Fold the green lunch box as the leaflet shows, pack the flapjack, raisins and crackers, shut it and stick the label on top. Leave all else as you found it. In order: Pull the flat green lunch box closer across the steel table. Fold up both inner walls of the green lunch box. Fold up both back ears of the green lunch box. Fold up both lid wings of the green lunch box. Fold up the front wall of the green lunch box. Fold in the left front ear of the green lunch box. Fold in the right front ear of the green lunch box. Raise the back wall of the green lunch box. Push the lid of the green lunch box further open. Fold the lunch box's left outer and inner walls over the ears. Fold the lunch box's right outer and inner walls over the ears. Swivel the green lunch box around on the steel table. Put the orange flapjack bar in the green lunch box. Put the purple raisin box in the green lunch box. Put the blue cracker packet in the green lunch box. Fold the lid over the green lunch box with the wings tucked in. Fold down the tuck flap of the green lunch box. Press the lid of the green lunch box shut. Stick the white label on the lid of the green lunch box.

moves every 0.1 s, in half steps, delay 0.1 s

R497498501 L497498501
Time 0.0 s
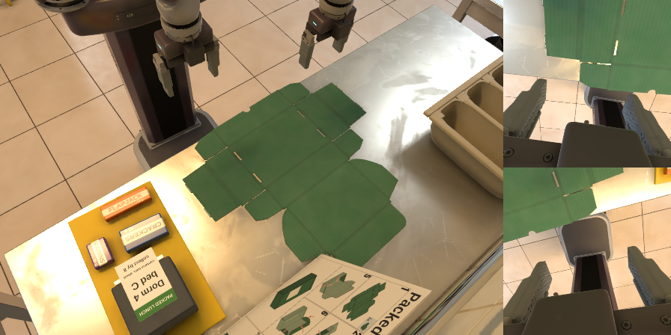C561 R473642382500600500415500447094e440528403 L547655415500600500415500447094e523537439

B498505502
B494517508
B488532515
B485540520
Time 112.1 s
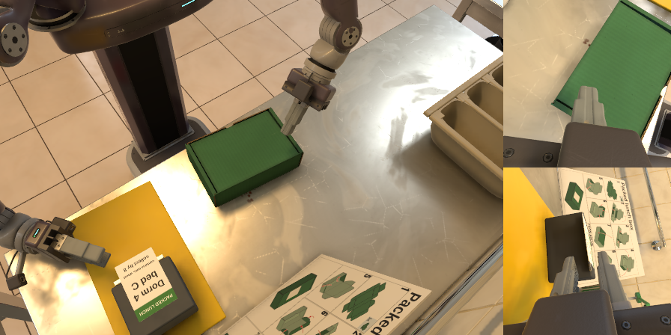C561 R434672297596500471500400500026e383607334 L523662364461579452423500564000e524557418

R558498486
R547498489
R527498495500500500480
hold
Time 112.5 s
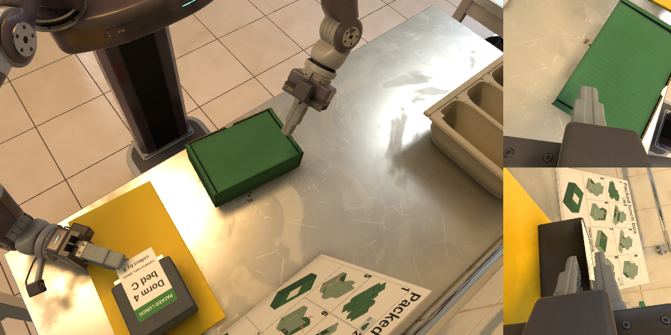C561 R444673294596500472500400500006e391607333 L523662364461579453423500564000e524557418

hold
hold
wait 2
R497488512
R489476523
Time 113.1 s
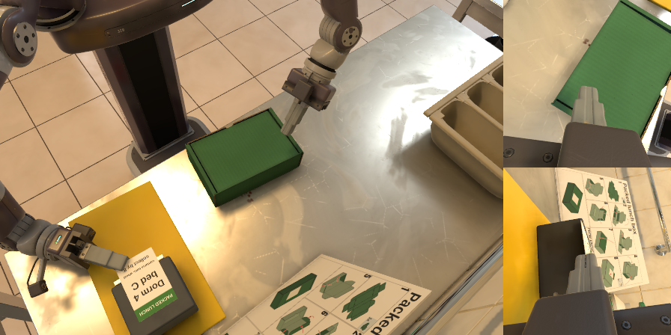C561 R444672294596500472500400500000e391608333 L523662364461579452423500564000e524557418

R478456541
R475440543
R483454530
R494480513
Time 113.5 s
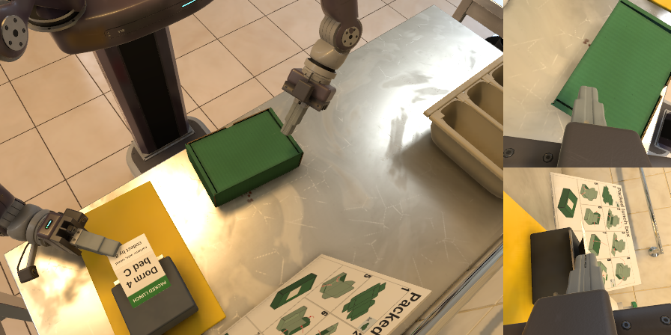C561 R441665300596500471500400500000e387598332 L523662364461579452423500564000e524557418

hold
hold
R526494543502500501500
R551490584504502502500
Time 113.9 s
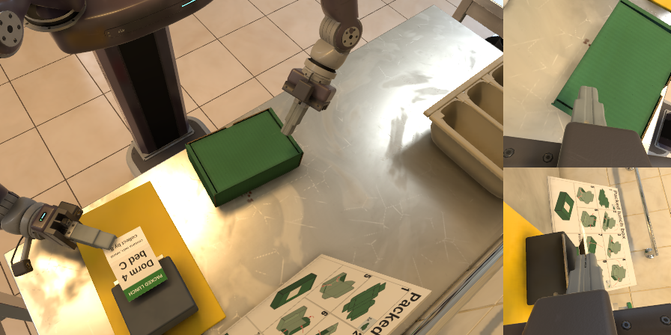C561 R440663301596500471500400500000e387595332 L523662364461579453423500564000e524557418

R562488603505502503500
R563488604505500503500
R563488604505500503500
R562490603505502503500
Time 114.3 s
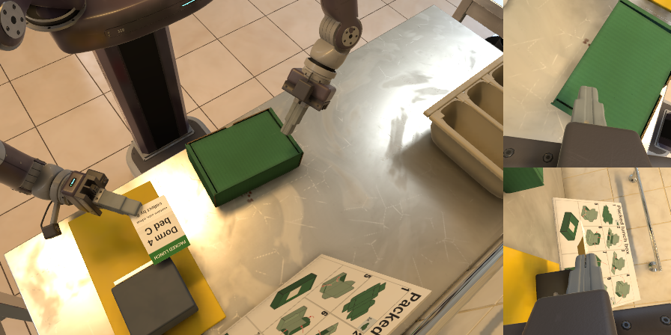C561 R452661320595503470502400496000e395591331 L523662364461579452423500564000e524557418

R562490603505502503500
R564490602505500503500
R566492603505500503500
R562496597505502503500
